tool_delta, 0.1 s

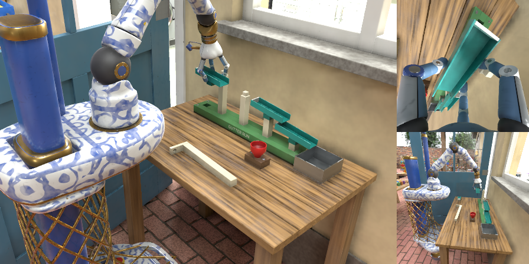R 68 567 1503, 14 97 17, 79 -22 58, 59, tips 0 -41 147, 31 20 145, -30 19 146. Base. Camera 800, 1 48 88, 100 -1 0

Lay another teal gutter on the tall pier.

R457538480502501498485t500506498i497496499m502496499 B500500500
